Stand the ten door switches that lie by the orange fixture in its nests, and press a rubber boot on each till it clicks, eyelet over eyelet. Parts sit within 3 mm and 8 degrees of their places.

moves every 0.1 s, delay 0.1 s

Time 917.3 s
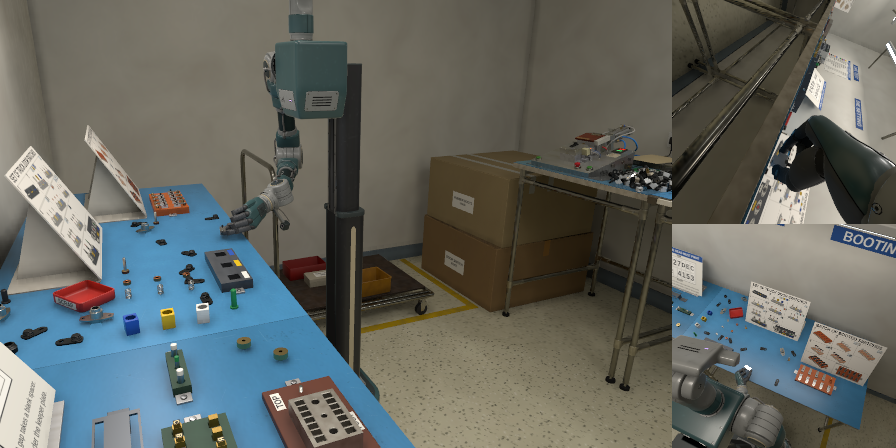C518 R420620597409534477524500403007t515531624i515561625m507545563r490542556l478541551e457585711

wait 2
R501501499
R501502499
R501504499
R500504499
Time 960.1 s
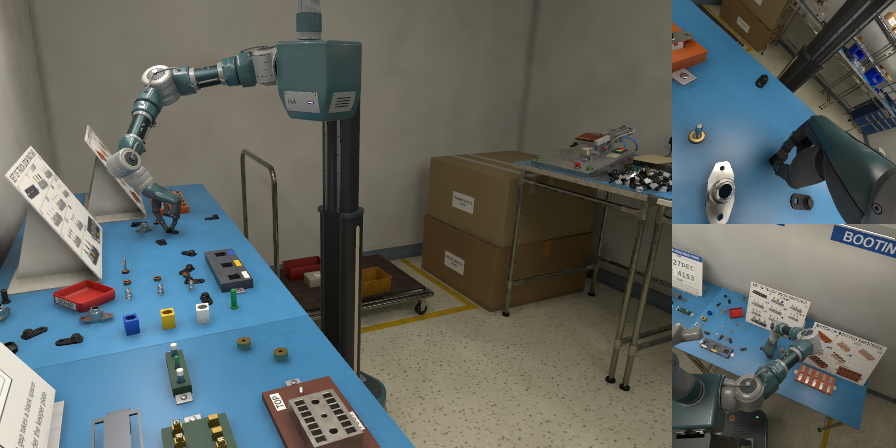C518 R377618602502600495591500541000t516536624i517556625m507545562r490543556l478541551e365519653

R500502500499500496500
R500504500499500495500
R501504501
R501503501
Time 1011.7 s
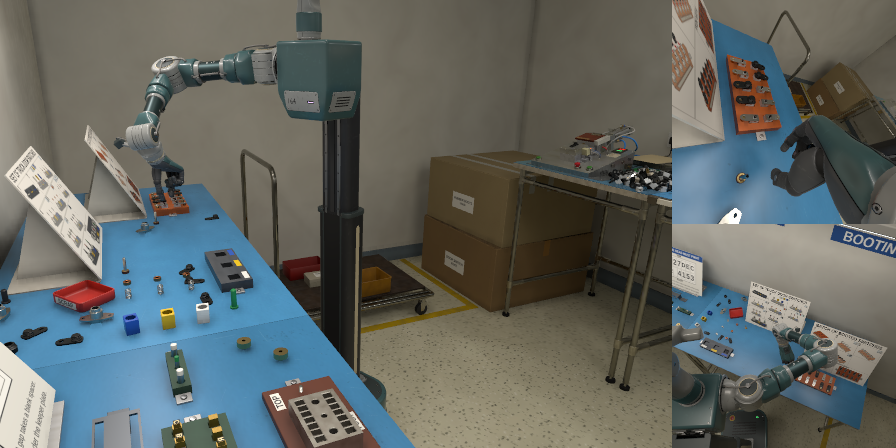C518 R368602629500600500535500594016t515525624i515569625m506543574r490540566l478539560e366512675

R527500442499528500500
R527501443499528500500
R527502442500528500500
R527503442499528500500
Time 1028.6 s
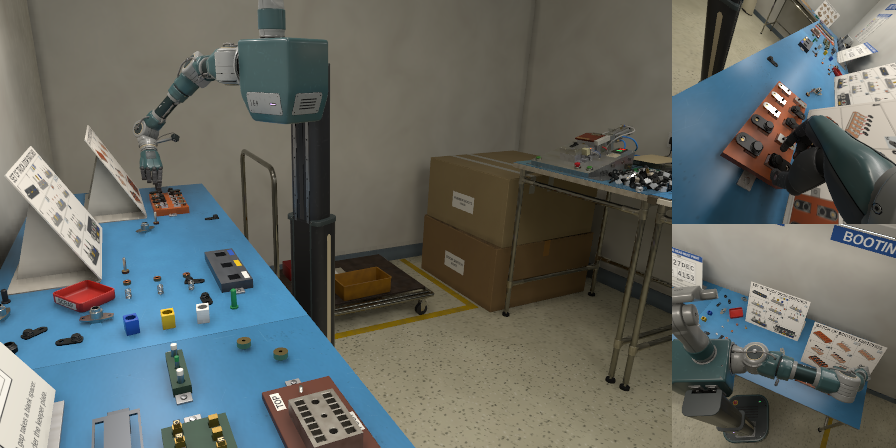C518 R337612697499600500543500410017t515524624i516569626m506543571r490540563l478539557e381508707

R505477494499501500500m500500502r500500502
R511476480m500500502r500500502l501500501
R517478465500500500500l501500501
R521480453e517483507
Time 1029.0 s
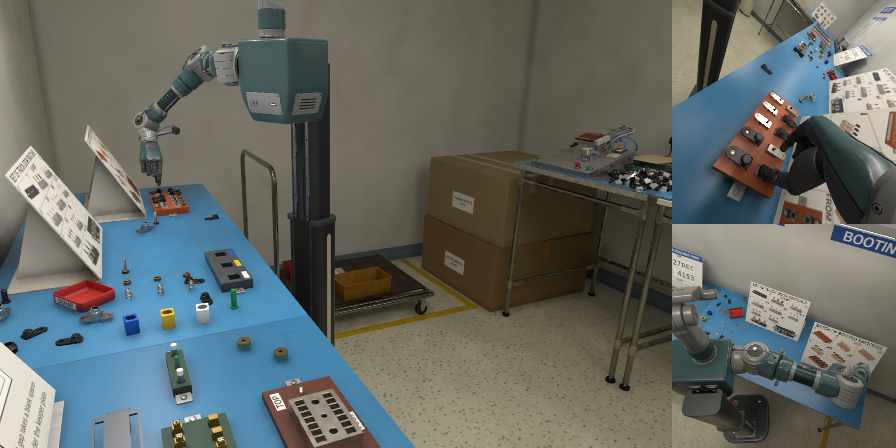C518 R339604692499600499542500409017t515524625i516569626m506543573r490540566l479539559e386503710

R522484448e513488505
R520490452e506493502
R516495463e501496500
R509498480
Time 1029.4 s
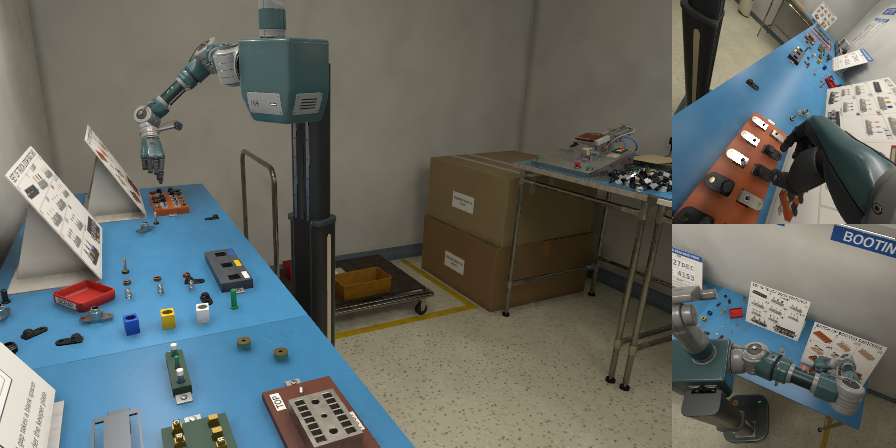C518 R348598672499600500542500409017t515524625i516569626m506543574r490540566l479539559e392496712

hold
hold
hold
hold
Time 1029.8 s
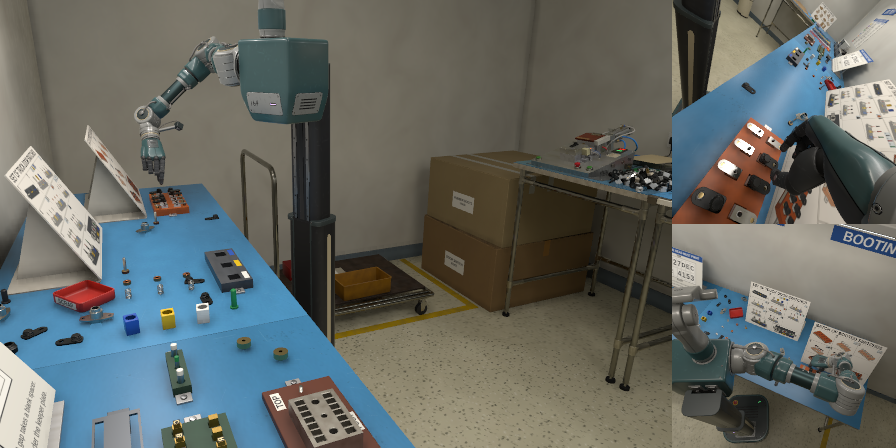C518 R349598670499600500542500409017t515524624i516569626m506543574r490540566l479539559e392495712

R500500499
hold
hold
R500500499
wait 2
B501501503
B505506512
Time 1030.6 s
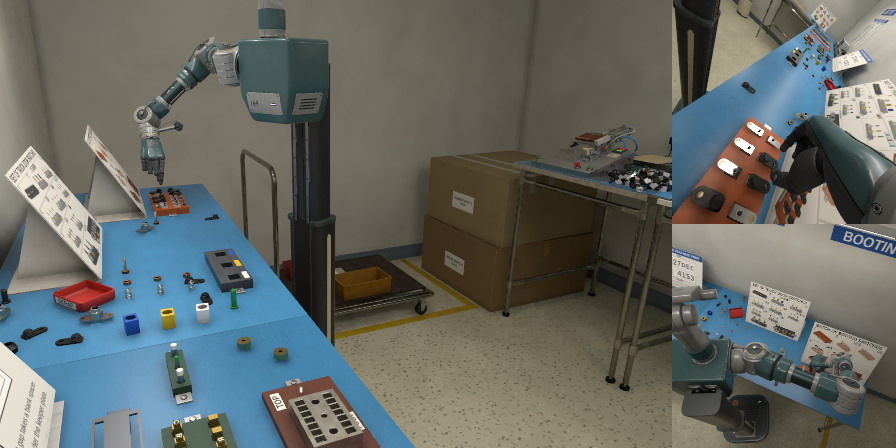C518 R349598670499600499542500409017t515524625i516569626m506543574r490540566l479539559e392495712

B510514528
B516523545
R501499494 B521530559
B524535567
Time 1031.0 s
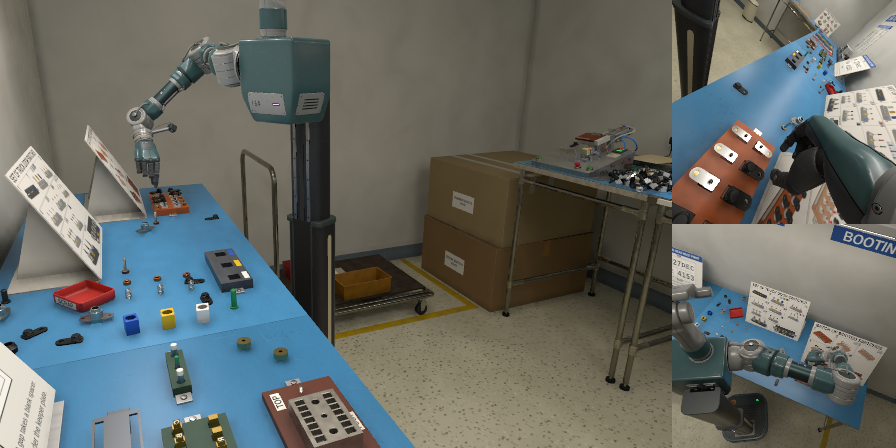C518 R347598656499600499548499412017t515524625i516569626m506543574r490540566l479539559e387495701

B525537571
B524536571
B523534567
B520530559
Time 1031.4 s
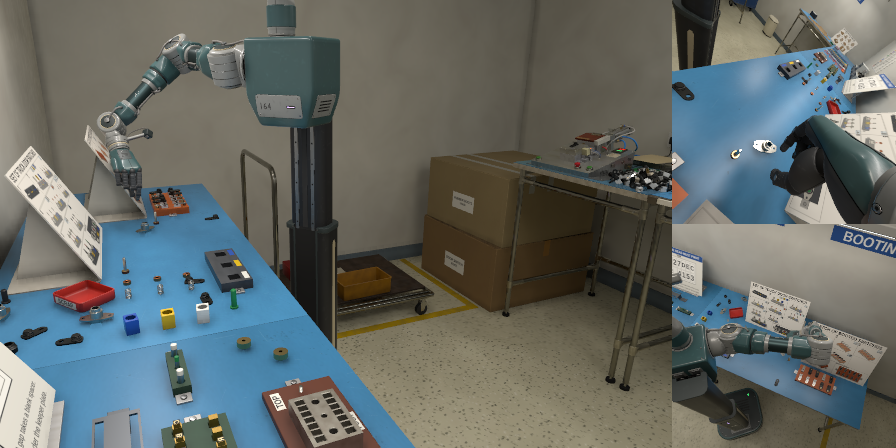C518 R348598613499600499565500424017t515524625i516569626m506543574r490540566l479539559e377495666

B516524547
B511515532
B505507515
hold
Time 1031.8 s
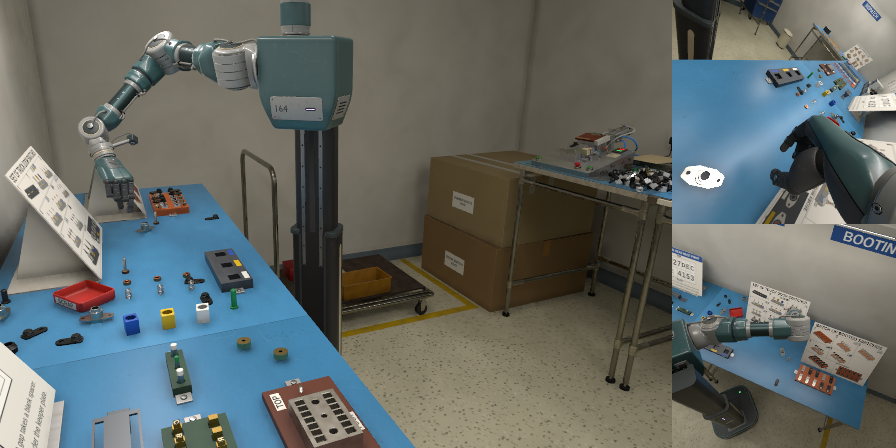C518 R353598583499600500576500434017t515524624i516569626m506543574r490540566l479539559e375496640

hold
hold
hold
hold
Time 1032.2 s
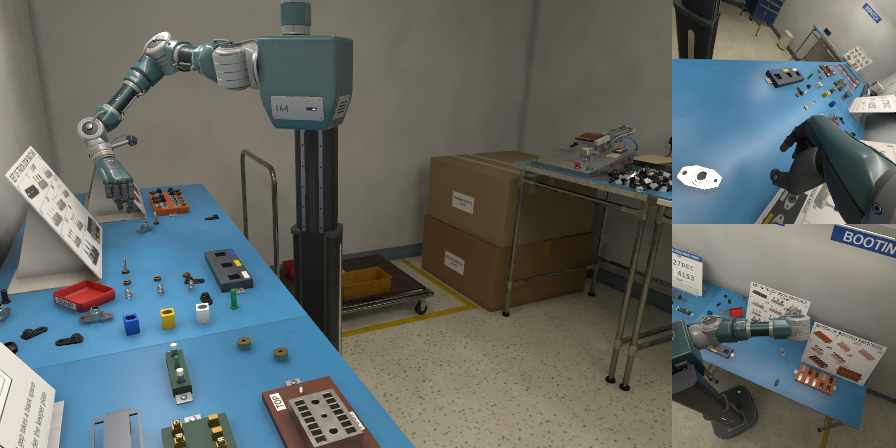C518 R353599584500600499576500435017t515524625i516569626m506543574r490540566l479539559e375496640

hold
hold
hold
R512490489499499501500t500502500i499498500
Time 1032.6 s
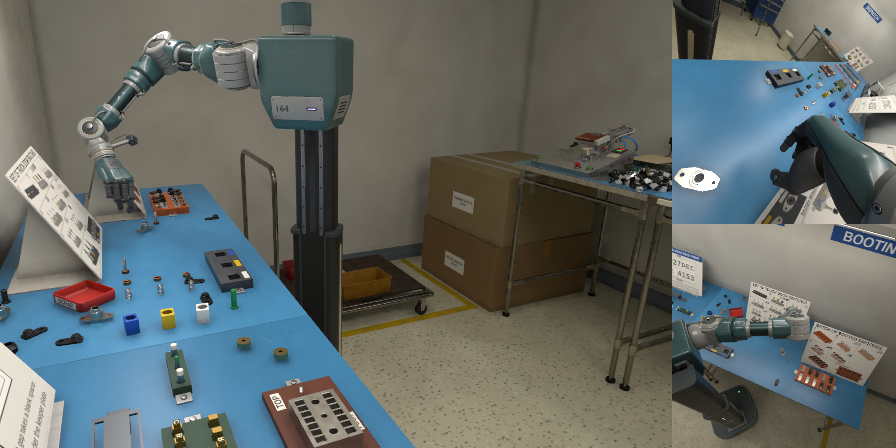C518 R353598583499600499576500435017t515524624i516569626m506543574r490540566l479539559e375495640

R524480476498499502500t500504499i500496499
R535477464497498503500t501509498i501492498m500501498r500500498l500500498e504490502
R541480457497498503500t500502500i500498500m500501500r500499500l500499500e501494500
R541485451496497503500t500504499i500496499m500500499r500500499l500500499
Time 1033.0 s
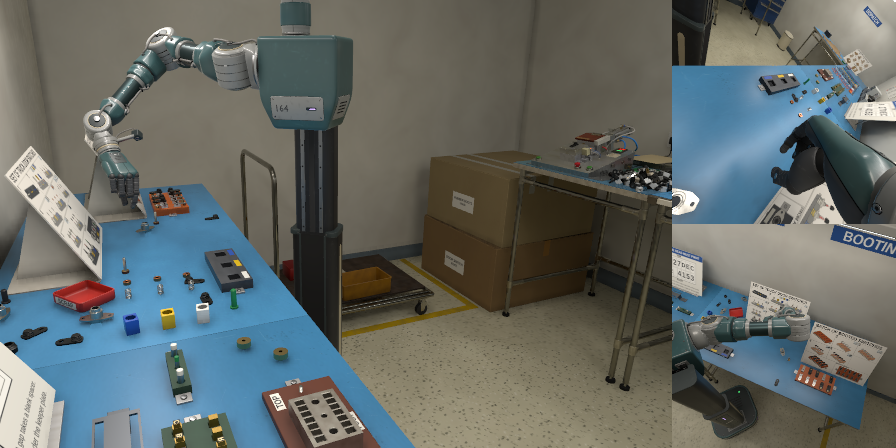C518 R361592574497600497577500436011t515528624i516565625m506543573r490540566l479539559e377492641

R538489448495497503500t499497501i499503501m500500502r500500501l500500501
R533493445495497504500t500497501
R529496442495497504500
R522499439495497503500e471518463
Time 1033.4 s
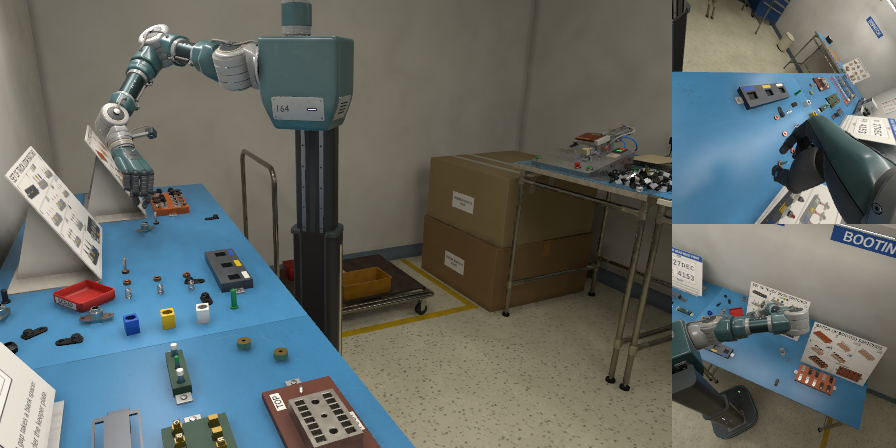C518 R377587553492599490579501439011t515529624i515565625m506543574r490540566l478539559e371491634

R514502437495497503500
R505505436495498503500
R500508437496498503500
R494510437496498503500
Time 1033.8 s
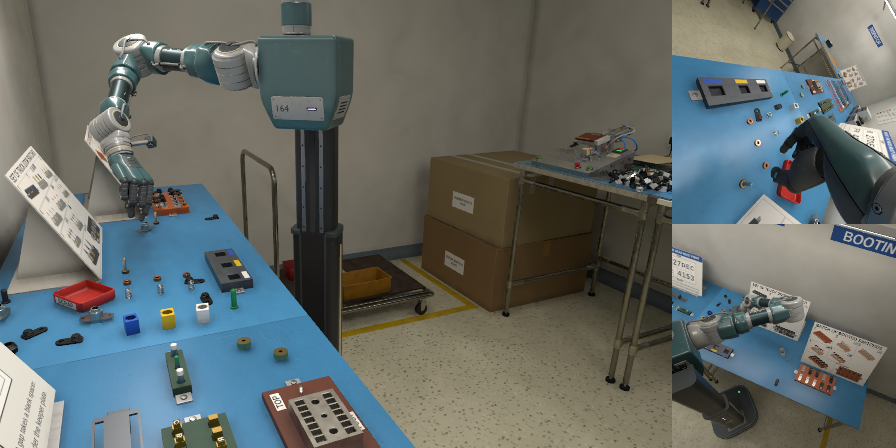C518 R383588527488598484582500443013t515527625i515566626m506544574r490540566l478539559e359499616

R490511438495497503500
R485513440495498503500
R482514442496498503500
R479516444496498503500e498520451
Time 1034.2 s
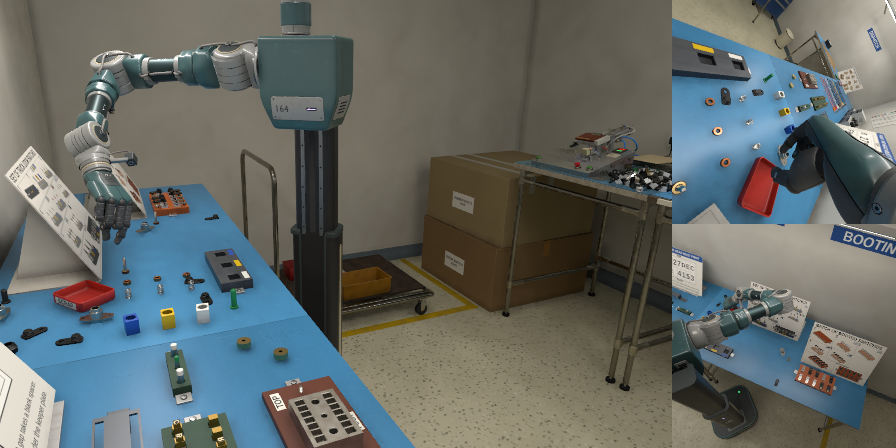C518 R379593500486596477584500446013t515527625i515566626m506544574r490540566l478539559e353510594

R478517445496498503500
R478516450497498503500
R480516456497499502500
R482515462497499502500
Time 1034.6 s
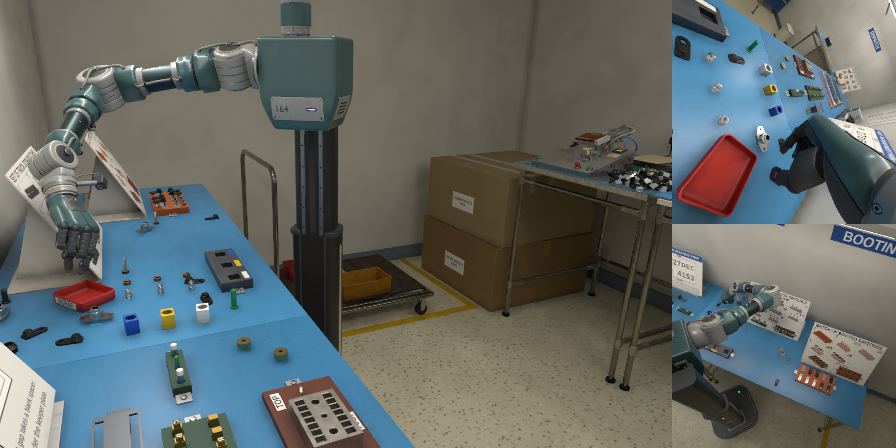C518 R369601476483595473586500448013t515527625i515566626m506544574r490540566l478539559e353519573

R483515466497499502500
R485515469
R487515473498499501500
R491513478
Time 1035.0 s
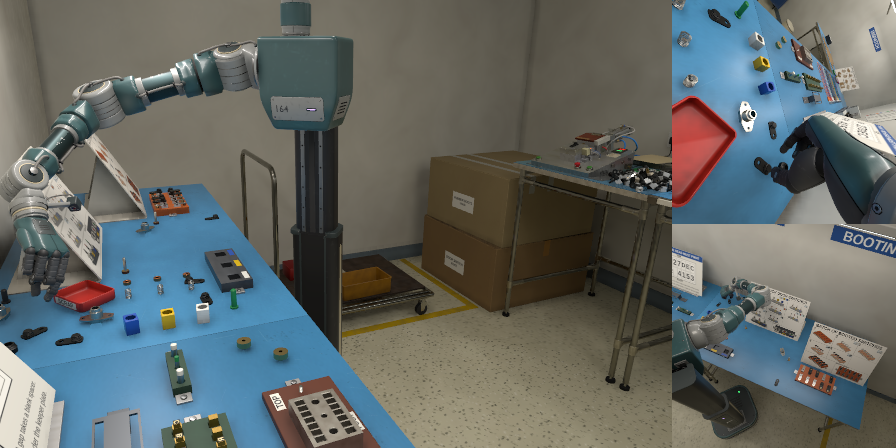C518 R362608461482594470586500449013t515527625i515566626m506544574r490540566l478539559e358527559

R494513486499500502500
R497510493499500502500
R499507499
R501504501
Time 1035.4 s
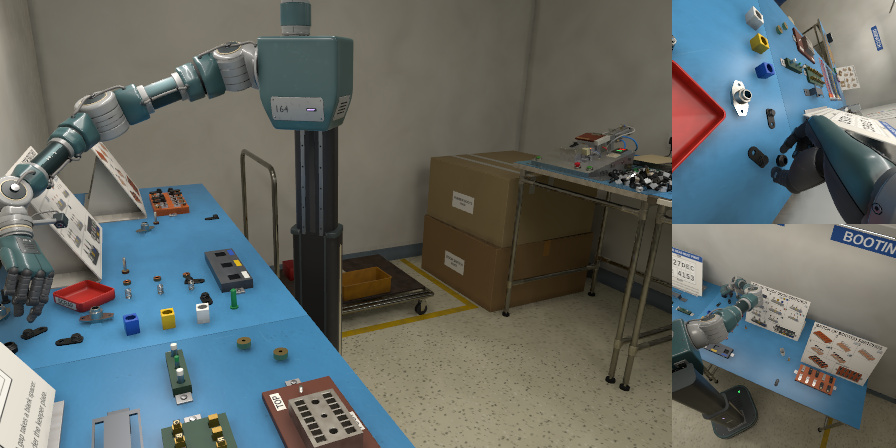C518 R358613453481593468587500450013t515527625i515566626m506544574r490540566l478539559e363533550

R502502501
hold
hold
R501499501
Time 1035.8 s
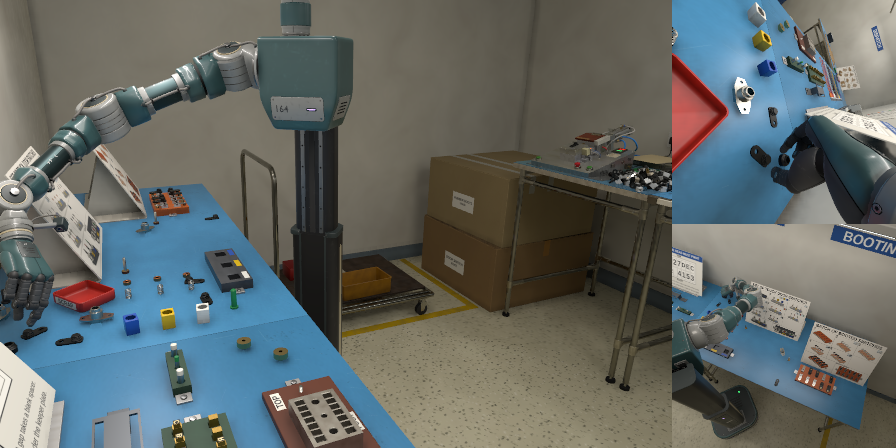C518 R358615453481593468587500450013t515527625i515566626m506544574r490540566l478539559e363534550

hold
R501500501
R502508502
R502515504
R502515503
R502509501
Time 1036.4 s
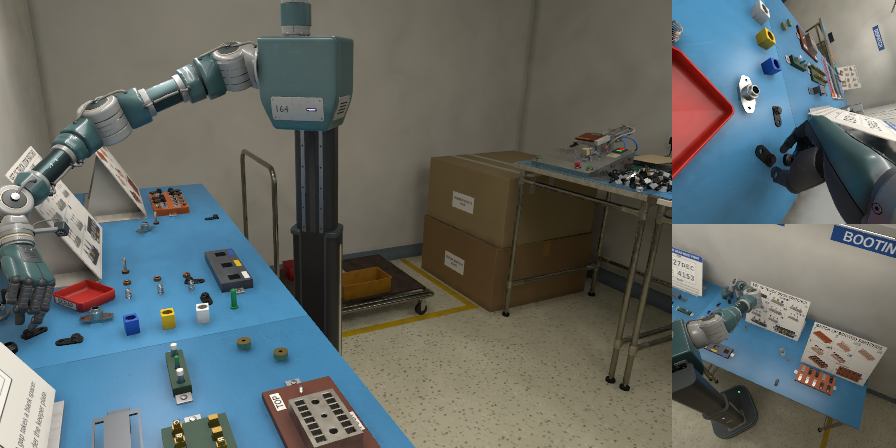C518 R358618454481593468587500450013t515527625i515566626m506544574r490540566l478539559e364536549

R502504501
hold
hold
hold
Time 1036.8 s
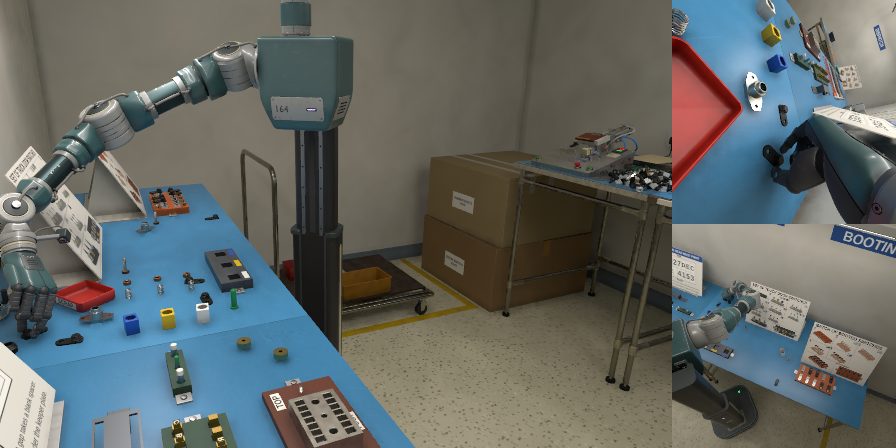C518 R358621454481593468587500450013t515527625i515566626m506544574r490540566l478539559e365537549

hold
hold
R502498502
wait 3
R501499501500500499500t500506500i500495500
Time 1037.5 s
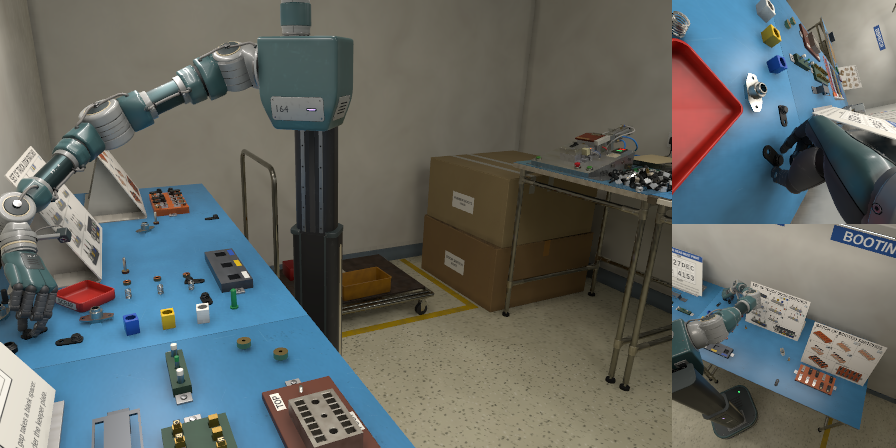C518 R359621454481593468587500450013t515527625i515566626m506544574r490540566l478539559e365537549

hold
Rt500506500i501494500
Rt500505500i501494500
Rt500505500i501494500
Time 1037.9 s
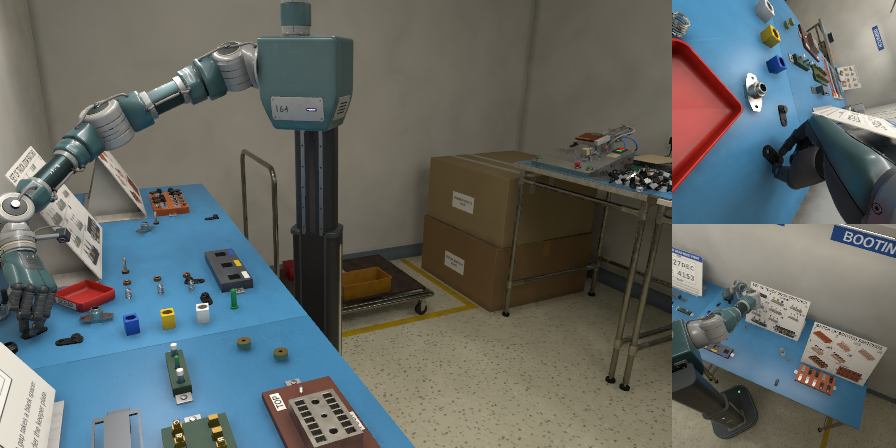C518 R358621454482593468587500450004t515533625i516561626m506544575r490540566l478539559e365537549

Rt500502499i500497499
Rt501506498i501494498m500500498r500500499l501500499
Rt501510496i502490496m500500497r500500497l501500497
R502493501t501511496m500500497
R502481501t501512496i502489496m500500497r500500497l501500497
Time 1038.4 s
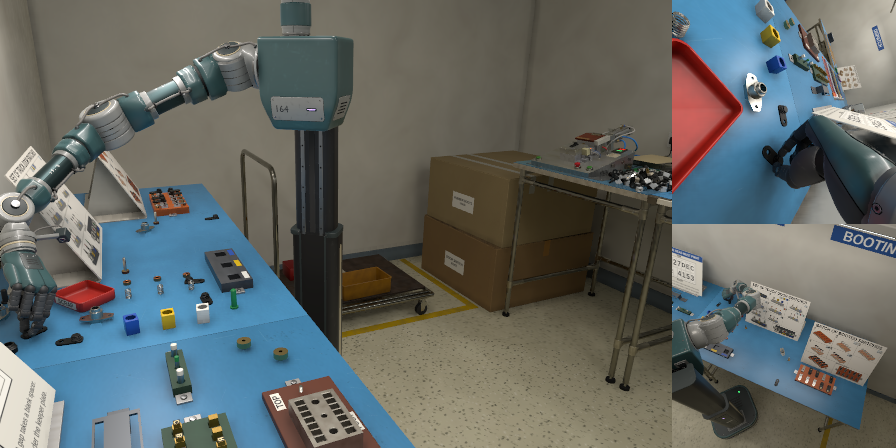C518 R358621454482593468587500450001t515535624i516558626m506544573r490540565l479539558e365537549

R507473505502496499500m500500497r500500497l501501497
R518472515506488497500t501511497m500500497
R529473524510479496500m500500497r500500497l500500498
R535472530514472496500i501489496m500500497l500500498
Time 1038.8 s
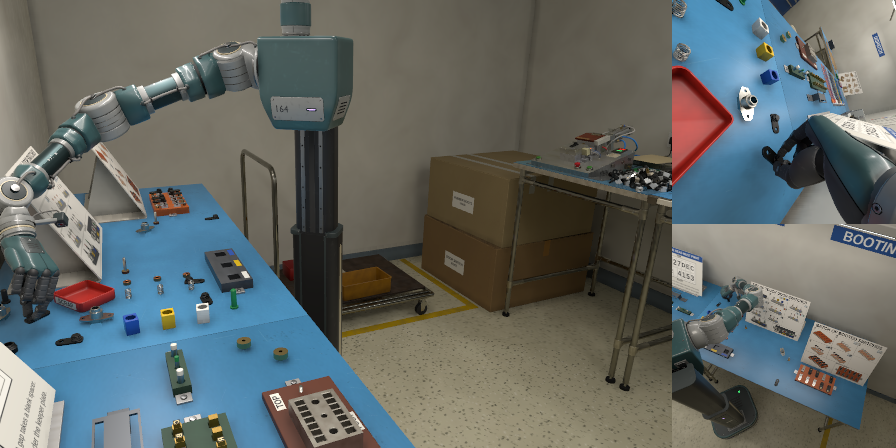C518 R362612457486594470590500457000t515536624i517558625m506544569r490540561l479540554e362532552

R534474533515467497500m500500497r500501497l500500498
R530476533515464498500m500500497l500501498
R525479532514463500500
R520480531512463502500m500501498r500501499l500501499
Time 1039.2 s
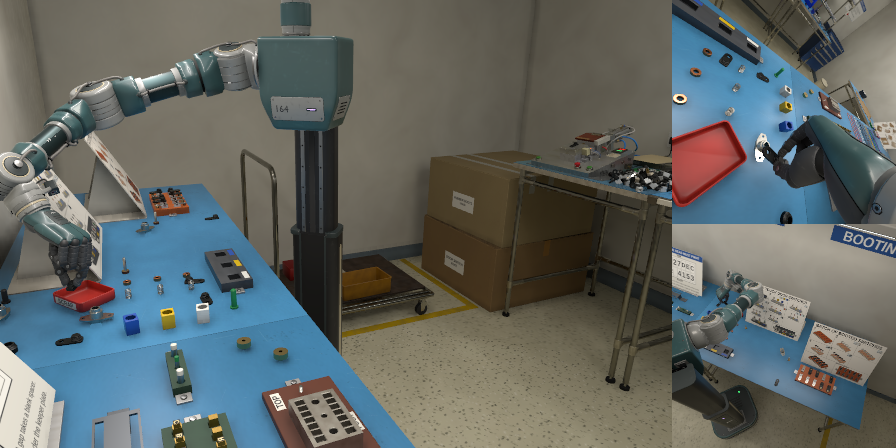C518 R375602470500599486600500500000t515536624i516558625m506544565r490541558l479540552e361526549

R515482533510463503500
R509484535508462503500
R502485537505462502500m500500499r499501499l500501500
R496487541503462502500e493487509
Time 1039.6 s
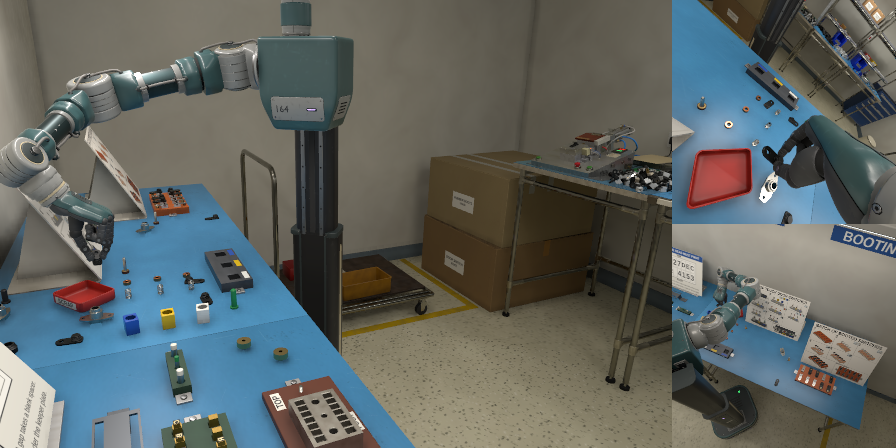C518 R381594484499600500586501551000t515536624i516558625m506545564r490541557l479541551e362521545

R490490547502462501500e490487518
R485492554501462500500e487488529
R481495559500464499500
R479497562499468497500
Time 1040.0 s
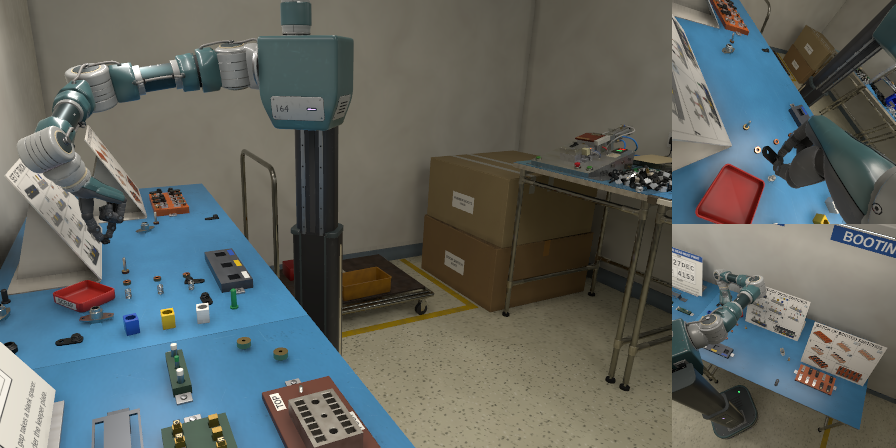C518 R376590503498600501547500588000t515536624i516558625m507545563r490542556l478542551e357516554

R479499563499473495500
R480500563500477495500
R481501562500480495500
R482502562501482494500
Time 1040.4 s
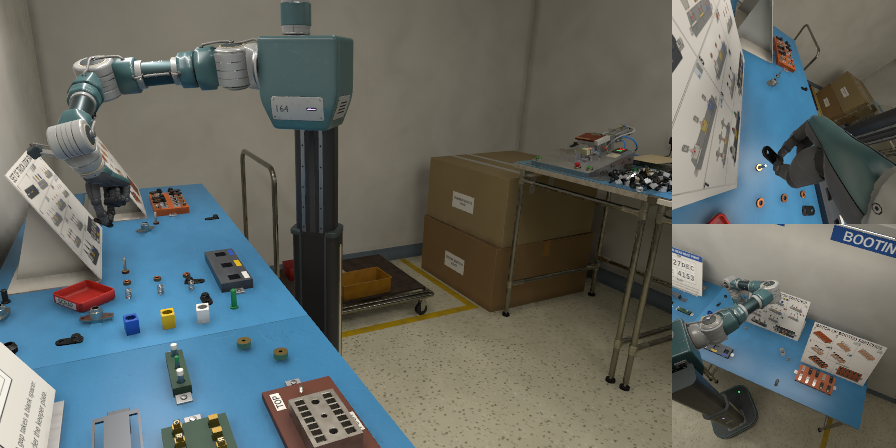C518 R367589529503600499508501600000t515536624i516558625m507545563r490542556l478542551e352511577

R484503563501485494500
R485504563501487495500
R487504563501489495500
R489505564502490495500
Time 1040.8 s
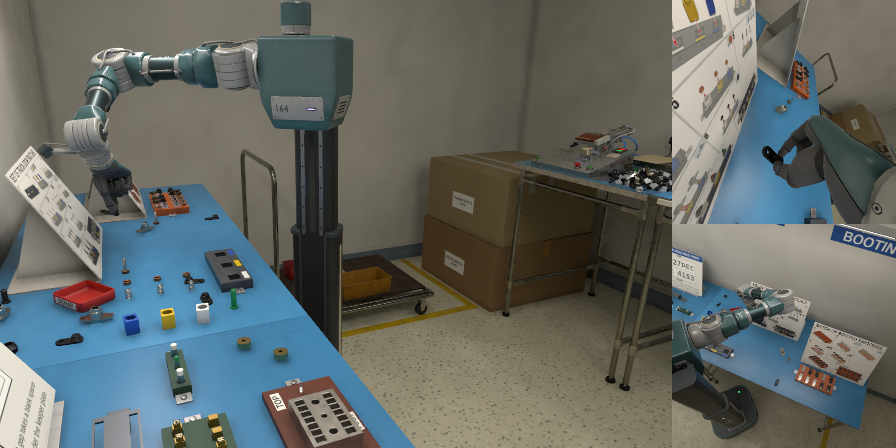C518 R359590555512599501485501599000t515536624i516558625m507545563r490542556l478542551e354506602

R491505564502491495500e520485550
R492505564502492495500e523486546
R494505564501494495500e525482542
R495506565502495495500e525481536
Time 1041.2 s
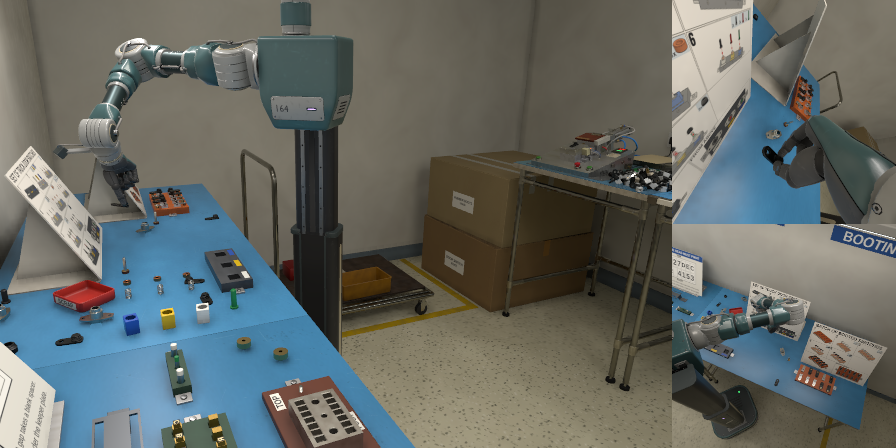C518 R355593582520598505472500596000t515536624i516558625m507545563r490542556l478542551e362500623

R497506564502495495500e525482531
R498506563502495496500e524483526
R500506563502496496500e522482521
R502507564502497496500e521483518
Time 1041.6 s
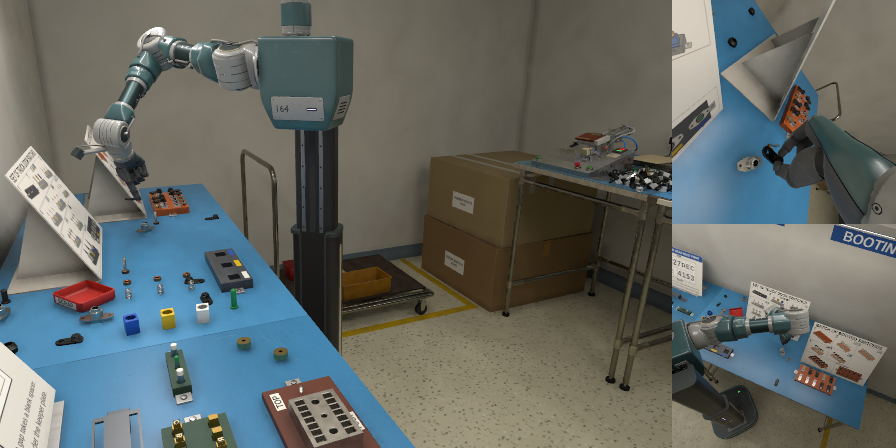C518 R353595610526596509465501594000t515536624i516558625m507545563r490542556l478542551e373492637

R503508564502497496500e520486516
R505508564502498497500e518490514
R505508559502498497500e514492510
R506508551e510496507
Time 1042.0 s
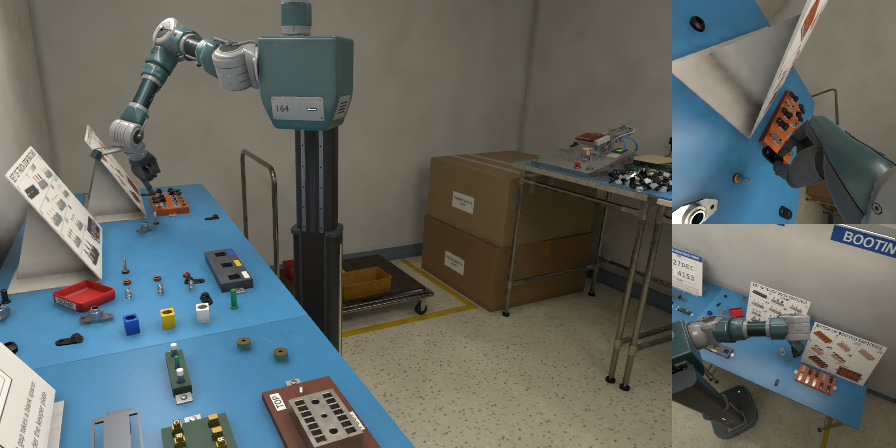C518 R354599637532594513461501592000t515536624i516558625m507545563r490542556l478542551e382485644

R505508538501499498500e506500505
R504506525
R502506512
R502507504
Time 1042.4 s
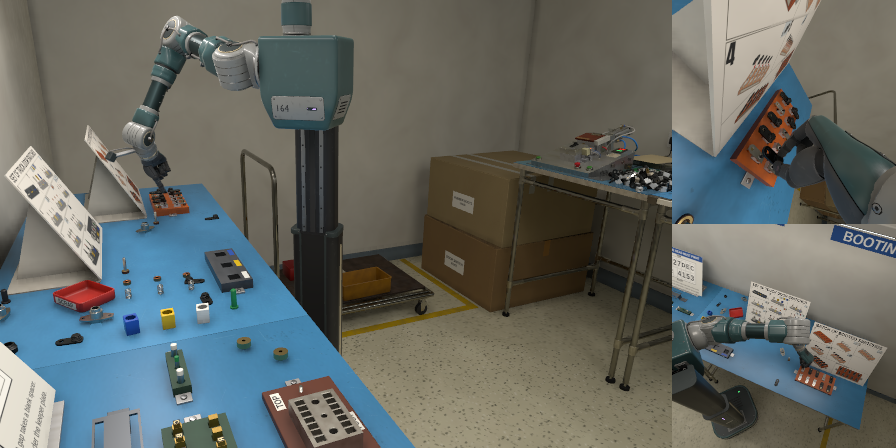C518 R356602655535593514460501592000t515536624i516558625m507545563r490542556l478542551e385484647

R501506499
R501504498
hold
R501500499
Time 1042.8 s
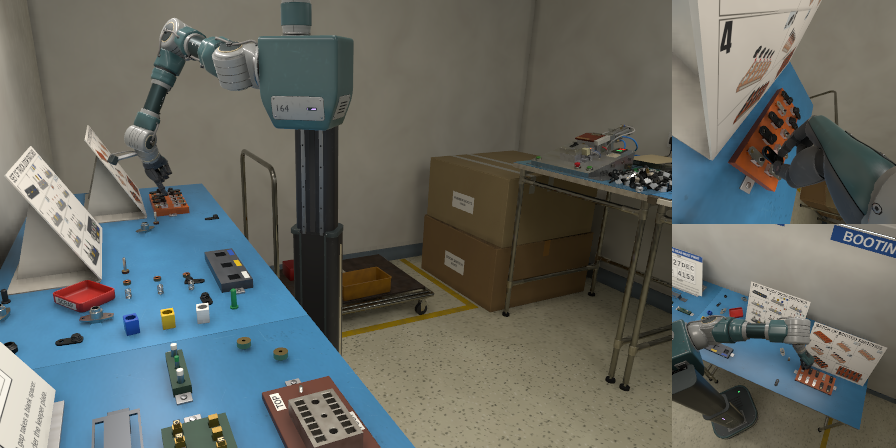C518 R356604656535593514460501592000t515536624i516558625m507545563r490542556l478542551e384486646

hold
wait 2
Rt502511497r500501499
hold
R500500497
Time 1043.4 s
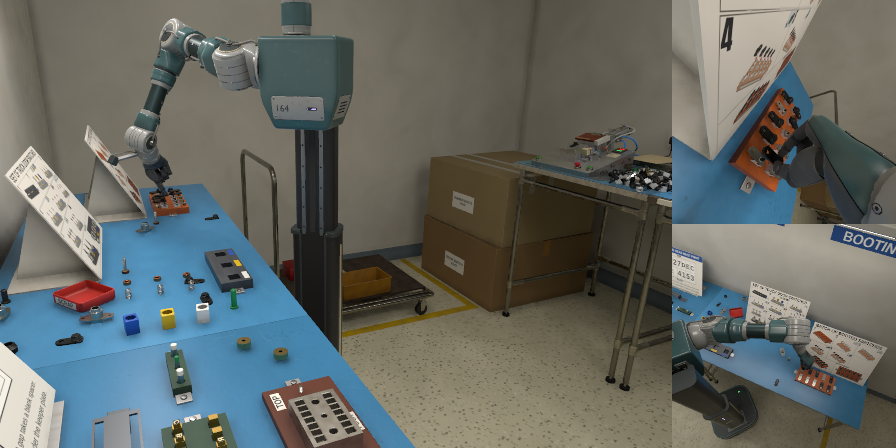C518 R356605656534593514460501592000t516536624i516558625m507545563r490543556l478542551e384486646

hold
hold
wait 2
R501501498
R500504498
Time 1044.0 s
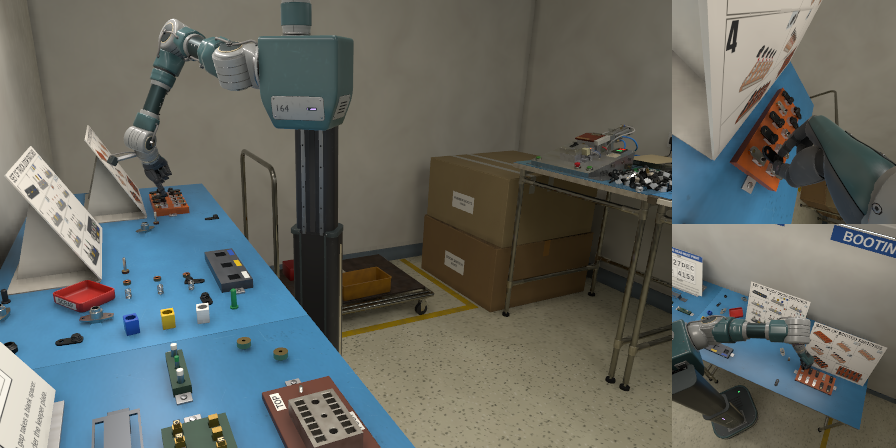C518 R355605656534593514460501592000t516536624i516558625m507545563r490543556l478542551e384486646

R499505498499500500500
R499505498
R500505498
R501505498
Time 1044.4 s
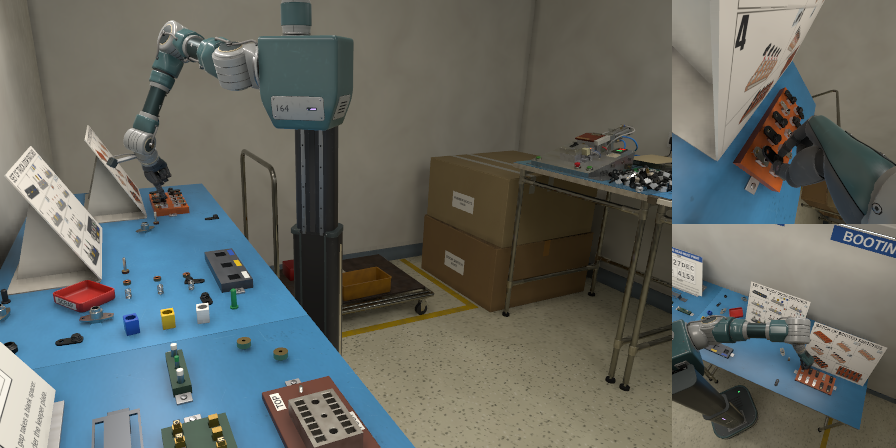C518 R355607656535593513460502592000t516536624i516558625m507545563r490543556l478542551e383487645

R501505498
R501505499
R501505499e498508500
R501505499
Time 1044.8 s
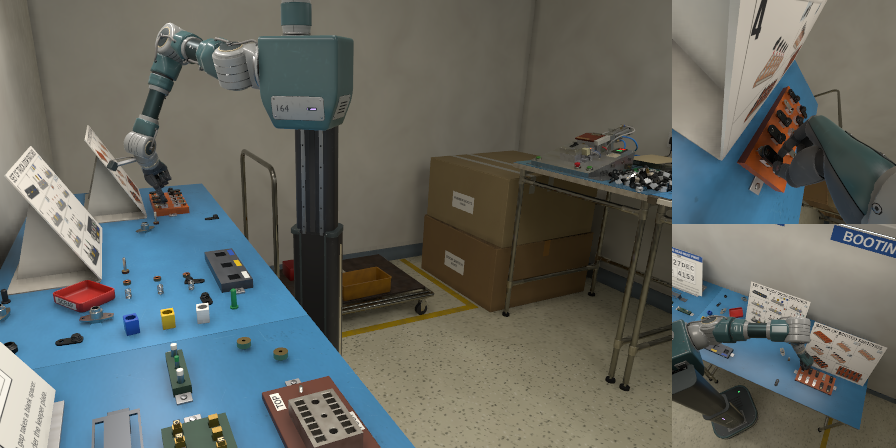C518 R355609656534593513460502592001t516536625i516558625m507545563r490543556l478542551e381489645

R501506498
R501506498
R500504499500501500500
R501504499
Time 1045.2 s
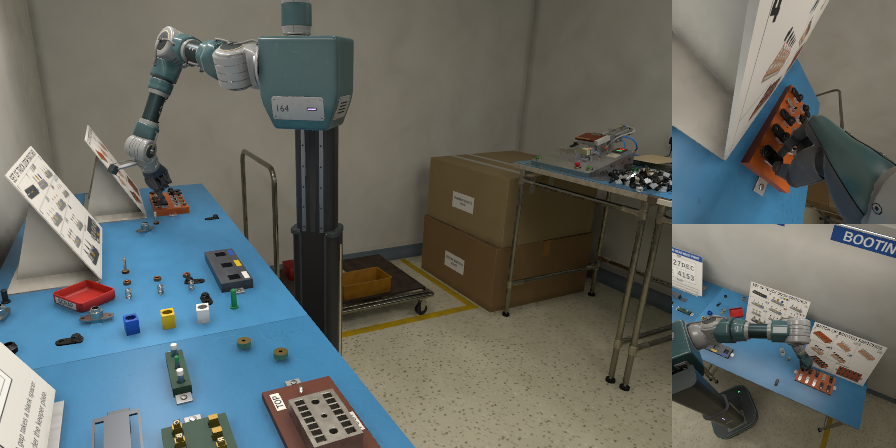C518 R355612655535593514460502592001t516535625i516558625m507545563r490543556l478542551e381491644

R501504499
R501504499
hold
R501504498
hold
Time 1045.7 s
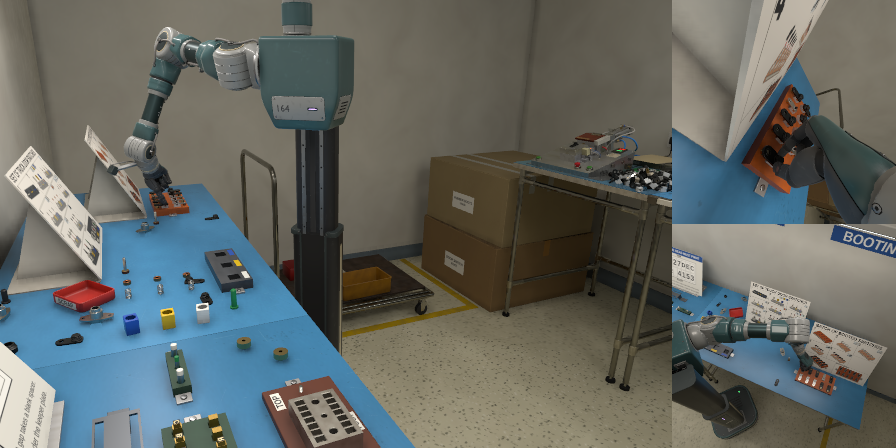C518 R355612656535593513461501592002t515535625i516558625m507545563r490543556l478542551e380492644

hold
R500500499500500500500
hold
hold
hold
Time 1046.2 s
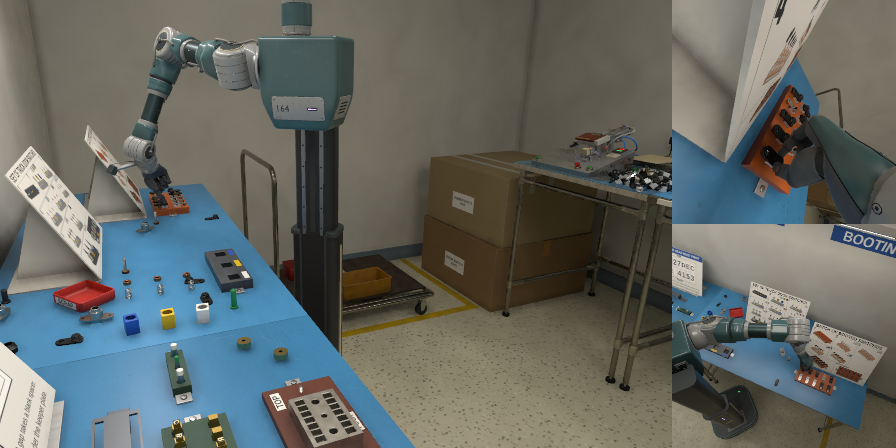C518 R355612656535593513461501592002t515535625i516558625m507545563r490543556l478542551e380492644

R501499499
hold
hold
hold
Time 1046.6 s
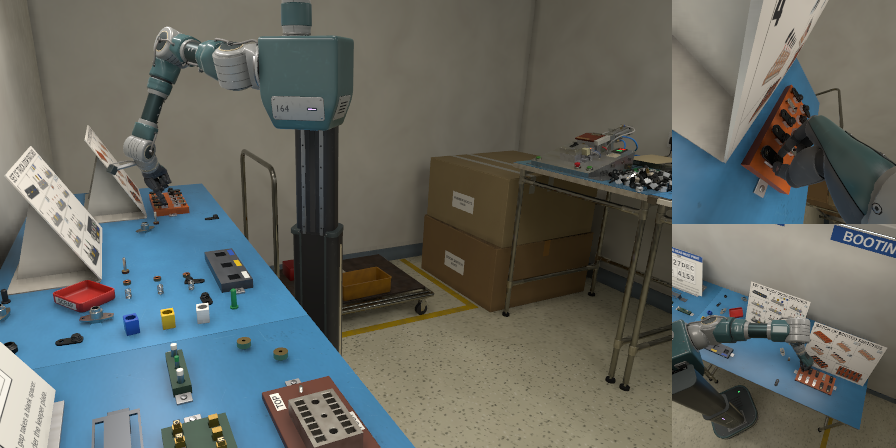C518 R355612656535593513461502592002t516535625i516558625m507545563r490543556l478542551e380491644

hold
Rt501507498i501494498
Rt500501500i500499500
Rt500499500i500501500
Rt500498500i500501500
Rt500498500i500502500
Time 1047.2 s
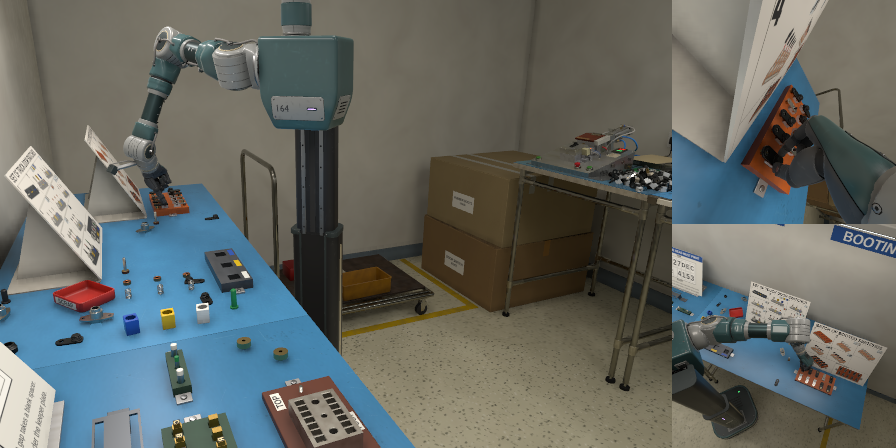C518 R355612656535593513461502592004t515533625i516560626m507545563r490543556l478542551e380491644

Rt500498500i499503500
Rt500492500i499508500m500500502r500499502l500499501
Rm500500504r500498506l501498505
Ri500505500m500499504r500499505l500499504
Ri500502500m500499507l501498504
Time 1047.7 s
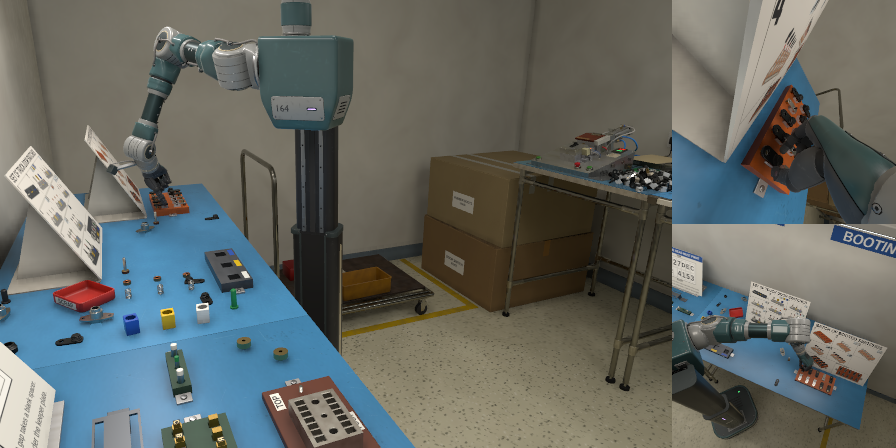C518 R355612656535593513461502592014t515527625i515567625m507545565r490542558l478541553e380491644

Rm500500504r500500502l501498503
Rm500501504r500500502l501499503
R501495498m500500502r500500502
R502485498501500500500m500500502r500500502
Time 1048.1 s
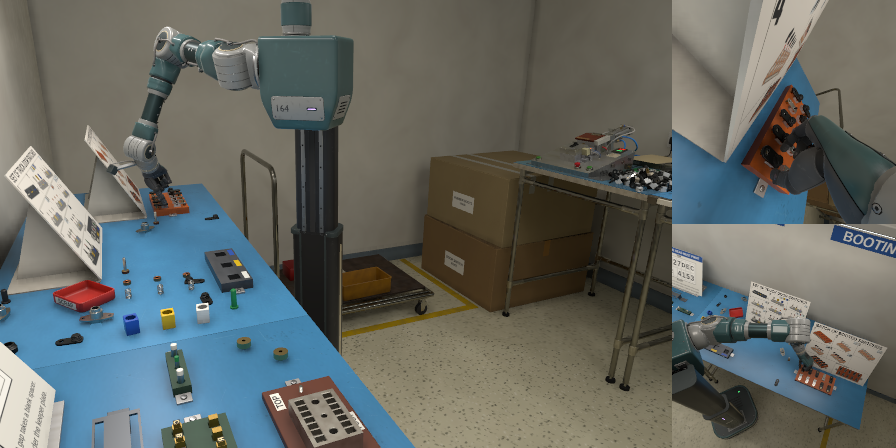C518 R355612656535593513461502592017t515525625i515569626m507544571r490541563l479538558e380491644

R503480494502502501500m500500502r500500502l500500501
R505486484501507502500l500500501e502497501
R505494472500513502500r500499501e497506499
R506497462499519502500m499499501r500499501e493510496
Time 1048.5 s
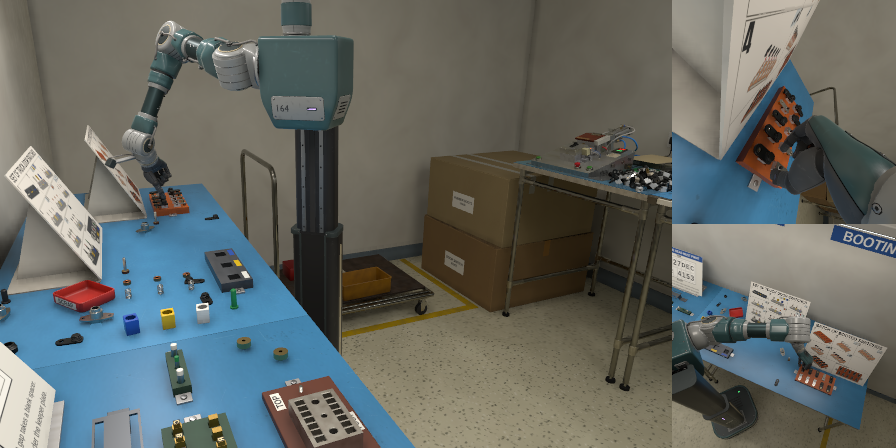C518 R356606653534593513465500594017t515524625i515569626m507544573r490541565l479539559e382488645

R508497453499524503500e490514494
R511497445500528504500e488516492
R512496440500532504500e486518490
R512495437501536505500e485518488
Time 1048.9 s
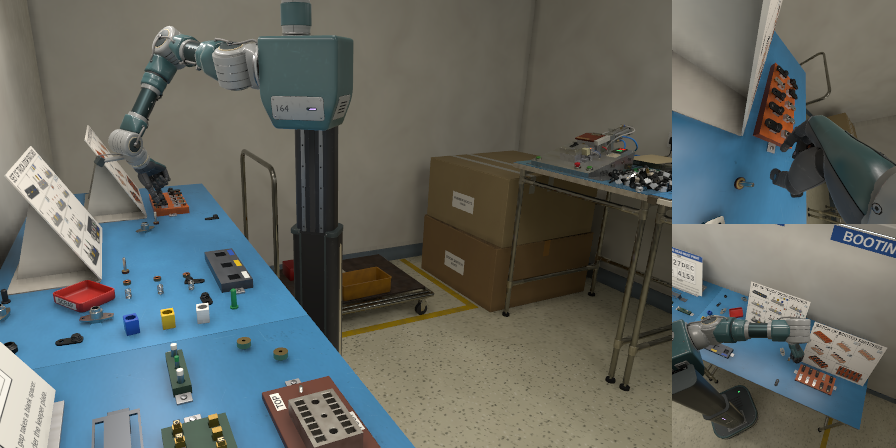C518 R359605634531595501497500600017t515524625i515569626m506543574r490540566l479539559e379492643

R512493435501538505500e485518487
R513493435502539504500e486518487
R513492436502539504500e487514487
R513490437503539504500e488512487
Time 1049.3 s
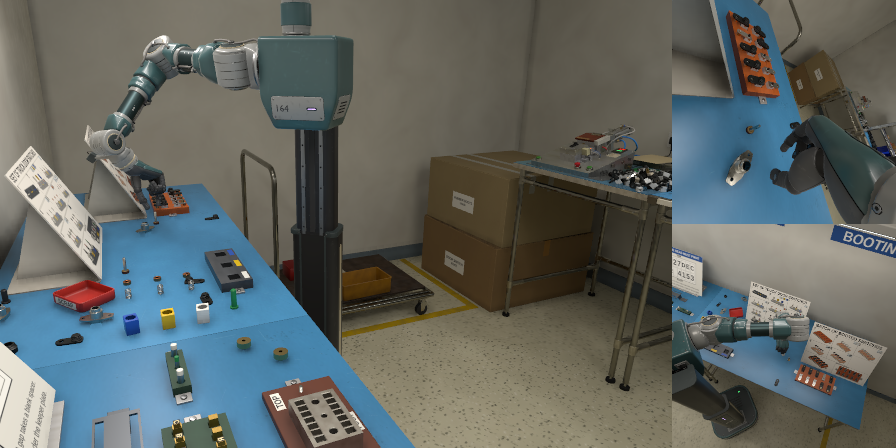C518 R363603607521597489548499587017t515524625i515569626m506543574r490540566l479539559e373499638

R512489436503538504500e487511484
R512489435504538503500e487511484
R511489434504538502500e486508482
R511489434504536501500e486507480
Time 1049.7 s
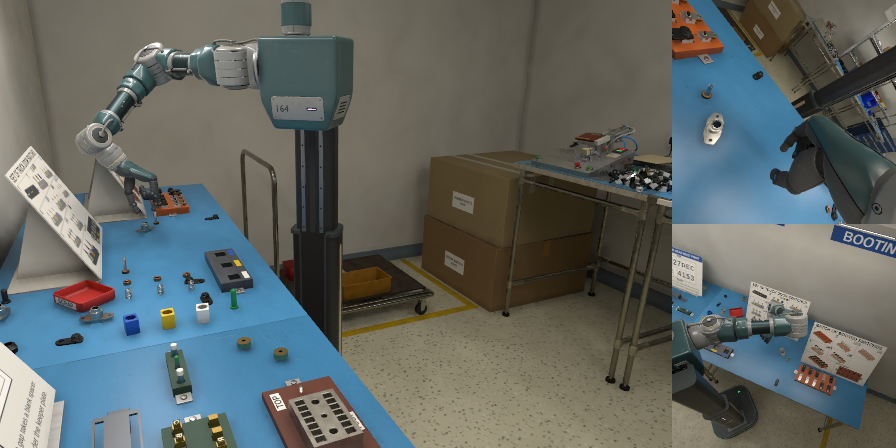C518 R368599581508599487587500549017t515524625i515569626m506543574r490540566l479539559e368504632

R511490433503534501500
R510491432503532501500
R509493433503530500500
R509495433502527500500
